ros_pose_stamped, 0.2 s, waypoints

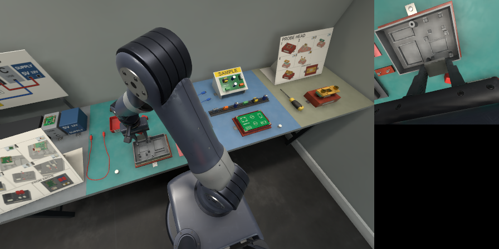R 399 247 99, 0 -1 -100, -2 100 -1, 39. Base. Head -17 57. Camera 8 134 732, 52 -16 -84, -30 -95 0
pose: {position: {x: 0.3995, y: 0.2470, z: 0.0987}, orientation: {x: -0.009, y: 1.000, z: -0.005, w: 0.002}}
gripper: {position: 0.0393}
base: {forward: 0.0000, left: 0.0000, turn_left: 0.000}
head: {pan: -0.303, tilt: 0.994}

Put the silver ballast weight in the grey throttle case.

pose: {position: {x: 0.3793, y: 0.2628, z: 0.0750}, orientation: {x: -0.005, y: 1.000, z: -0.001, w: 0.003}}
gripper: {position: 0.0014}
base: {forward: 0.0001, left: 0.0002, turn_left: 0.000}
